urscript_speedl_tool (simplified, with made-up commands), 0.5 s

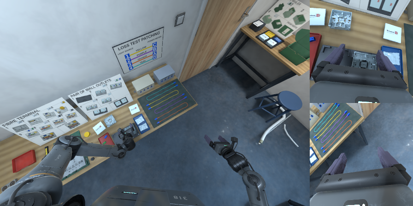R 401 774 44, -8 77 64, 99 14 -5, 94. L -250 925 131, -37 71 60, 86 0 52, 94. Base. Camera 994, 0 93 36, 100 0 0

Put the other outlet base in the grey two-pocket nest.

right: speedl(in_tool([0.000, 0.000, 0.000, 0.00, 0.00, 0.00]), a=5)
right: rq_move(0)
left: speedl(in_tool([0.150, -0.136, 0.131, 0.08, -0.02, -0.08]), a=5)
left: rq_move(0)
set_base([0.000, 0.000, 0.000])
